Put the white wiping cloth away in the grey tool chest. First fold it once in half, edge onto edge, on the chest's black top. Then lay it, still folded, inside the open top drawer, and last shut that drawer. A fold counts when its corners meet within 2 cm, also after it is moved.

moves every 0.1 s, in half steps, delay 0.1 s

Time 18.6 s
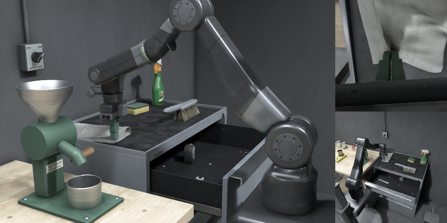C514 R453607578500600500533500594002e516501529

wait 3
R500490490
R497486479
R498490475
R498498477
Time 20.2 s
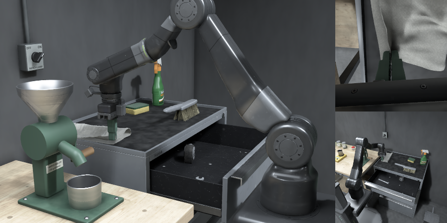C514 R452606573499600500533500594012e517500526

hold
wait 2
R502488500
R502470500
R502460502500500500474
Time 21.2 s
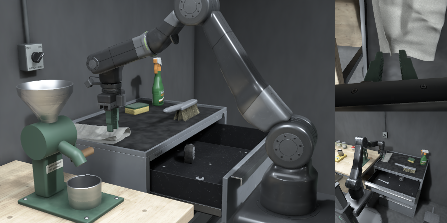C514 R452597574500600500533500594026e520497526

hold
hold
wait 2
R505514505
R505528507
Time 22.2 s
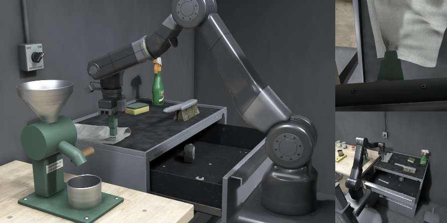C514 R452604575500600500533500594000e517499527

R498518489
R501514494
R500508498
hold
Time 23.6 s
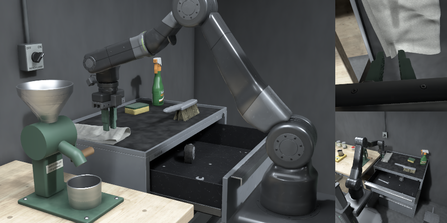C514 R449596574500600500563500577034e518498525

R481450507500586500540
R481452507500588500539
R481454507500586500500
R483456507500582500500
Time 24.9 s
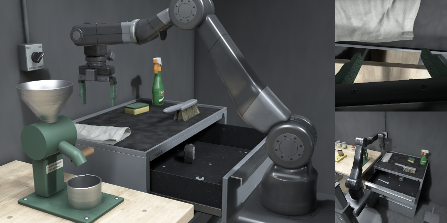C514 R440577577500600500594500467100e516500526

R511512498500470500460
R515518496500454500500
R517526495500442500460
R519530493500434500460
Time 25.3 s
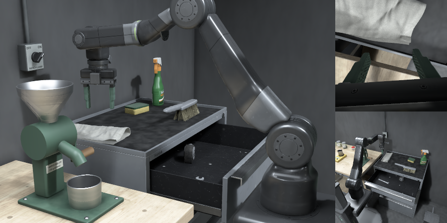C514 R443580576500600500600500493061e517499526

R521530493500430500468
R521530493500428500500
R519530493500428500500
R519528493500430500500
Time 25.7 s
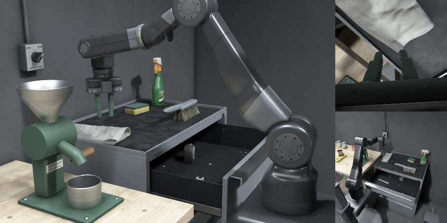C514 R447587575500600500589500545028e518498525

R519528493500430500500
R521530493500428500500
R519532493500432500500
R515534494500446500500
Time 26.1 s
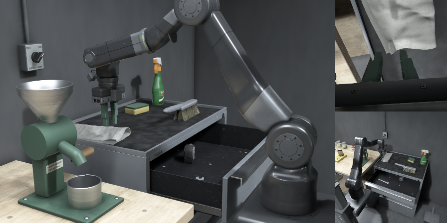C514 R451595574500600500549500587028e519497525

R511538496500462500500
R508540499500480500500
R504540499
R502534498
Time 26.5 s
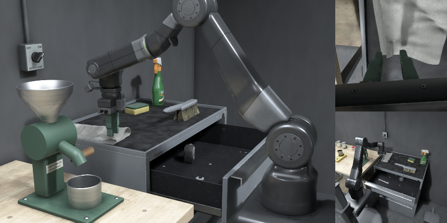C514 R452603573500600500532500595028e518498526

R502524498
R502510500
hold
hold
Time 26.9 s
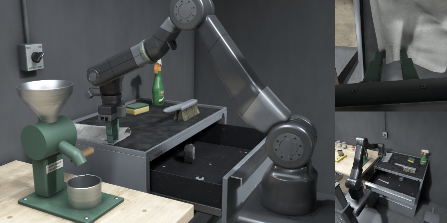C514 R452607573500600500533500594028e516500527

R501500496493500503497
R499500494487500506500
R501500496
R501500496
R501500496500500500497
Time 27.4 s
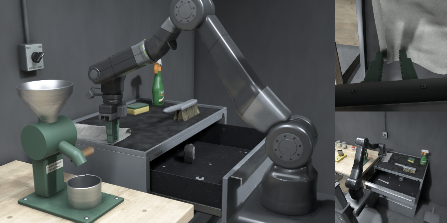C514 R452608573498600494533507594025e516500528

R500502498
R500502498500500502497
hold
R502500498500500500497
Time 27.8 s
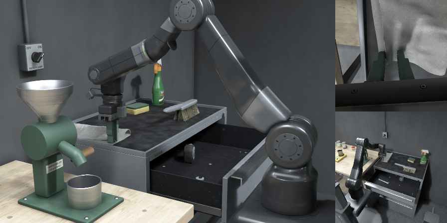C514 R452608572497600494533507594019e516500528

hold
R502500498500500500497
hold
R502500498500500500497
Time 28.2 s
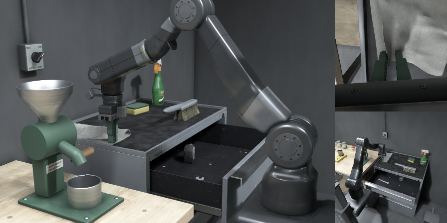C514 R452608572498600494533507594014e516500528

hold
R502500500498500500497
hold
R504500503500500500497
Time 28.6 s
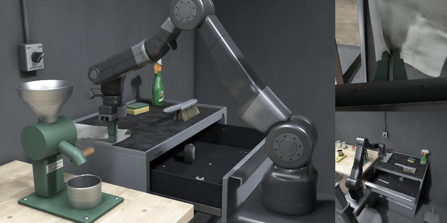C514 R452608572498600493533507594006e516501528

R503500505
R503502505
R503502505
R503500505
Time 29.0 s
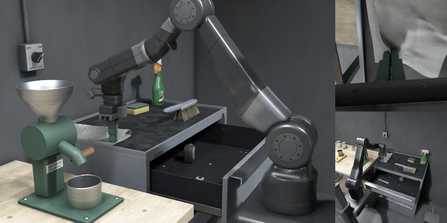C514 R452608573498600493533507594002e516501529

R503500505500500500508
R502502502
hold
hold
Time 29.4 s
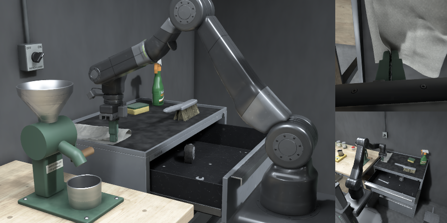C514 R453608574498600493533507594002e516501529

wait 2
R499490492
R497480483
R494484477
R492494476
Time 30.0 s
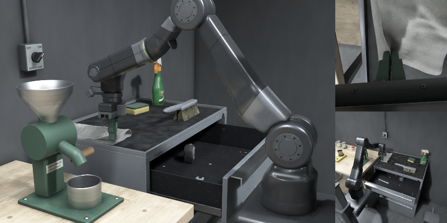C514 R452606572498600493533507594002e517500528

R494500485
R499500494
hold
hold
R502498498500500502524
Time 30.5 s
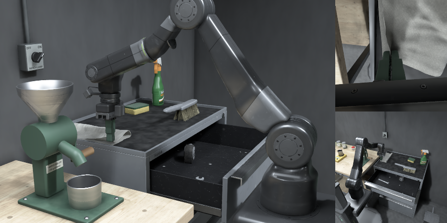C514 R451606569498600493533507594002e517500526

hold
R502498500
hold
hold
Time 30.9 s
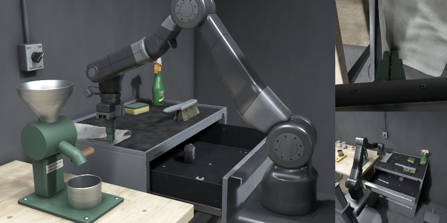C514 R451606569497600493533507594008e517499526

hold
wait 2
R502486500502500498500
R502466500507500497500
R505454505509500497474
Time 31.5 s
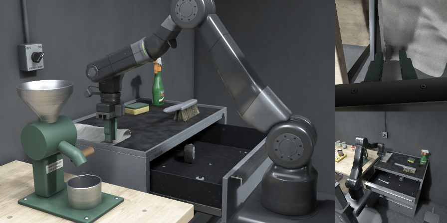C514 R451605569498600494533507594026e517499526

R510454512509500497500
R510466514507500497500
R507484507
hold
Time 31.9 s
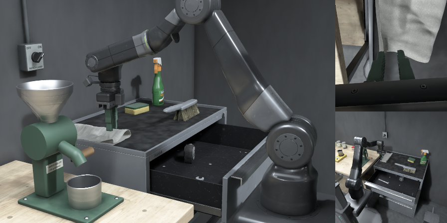C514 R452596571500600500533500594009e520496524

hold
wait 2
R501514494
R500530488
R498536488
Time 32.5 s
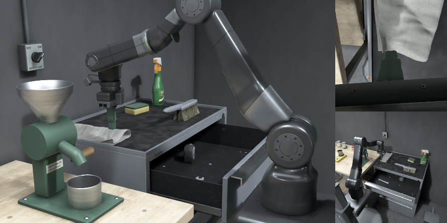C514 R452598571500600500533500594000e519497524

R498534489
R498532489
R498530488
R499524492
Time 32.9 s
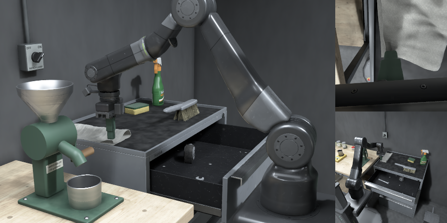C514 R451605569500600500533500594000e517499524

R501518496
hold
hold
hold
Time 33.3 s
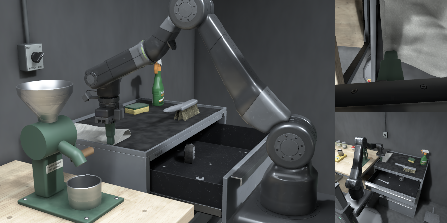C514 R451608568500600500533500594000e516500524

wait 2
R502482498
R500460498500504500540
R496444501502520502540
R489440502500542500540
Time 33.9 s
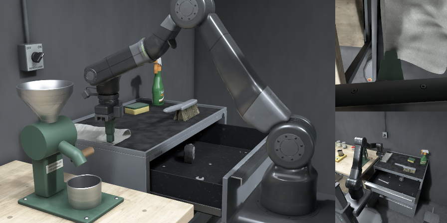C514 R451604568500600500534500594000e517498523

R481442505500568500540
R472444508500590500540
R470444507500598500540
R472444508500600500540
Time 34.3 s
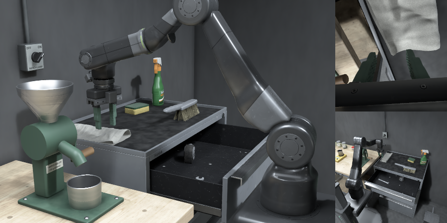C514 R446590569500600500580500560070e518498523

R472446508500598502500
R474450508500592502500
R479460505500574500500
R485472504500552500500
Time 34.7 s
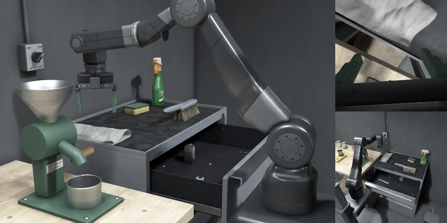C514 R439579571500600500600500495100e516499523

R494484501500528500500
hold
hold
hold
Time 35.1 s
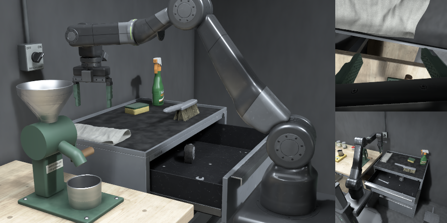C514 R438577571500600500597500477100e515500523

R515514507500506500460
R530532513500512500460
R545552522500518500460
R553566525500524500500
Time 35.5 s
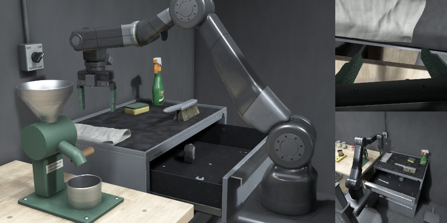C514 R443583574500600500595500469100e517499525

R555572525500526500500
R547568520500522500460
R530564513500512500466
R513558504
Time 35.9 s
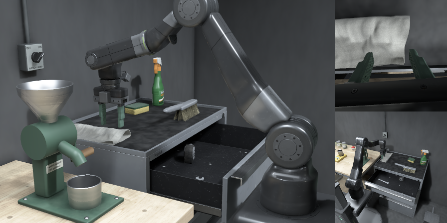C514 R452597578500600500589500455060e519498527

R504546501
R502530498
R500522498
R500520498
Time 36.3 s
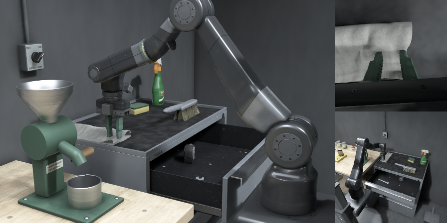C514 R453607579500600500589500454028e516502529

R502512500
hold
hold
R502502498500500502490
hold
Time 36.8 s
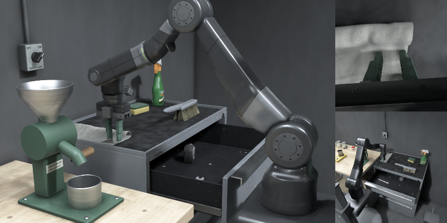C514 R453608579500600500589500455028e515502530

R502504500
hold
hold
hold
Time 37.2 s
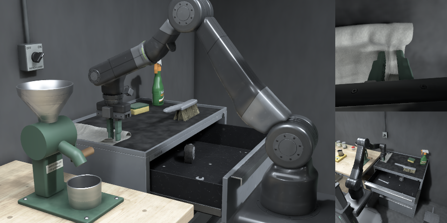C514 R453608579500600499589500454018e515502530

R500504498502500500491
hold
R502504498500500500495
R502504498500500500495
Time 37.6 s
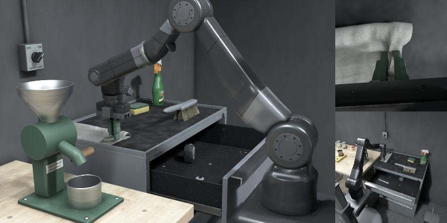C514 R453608579500600500589500454002e515502530

R502504498500500500504
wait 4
R502504498500500500497
hold
hold
R502490500500500500509
R500476500
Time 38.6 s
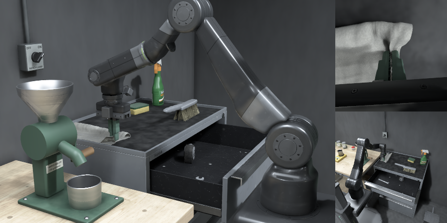C514 R453608579500600500589500454003e515502530

R498466500
R498466500
R500480500
hold
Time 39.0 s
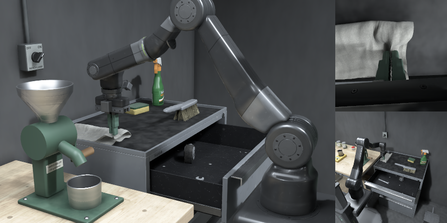C514 R452603579500600500589500454002e517500529

R502498498
hold
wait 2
R504514499
R507530497
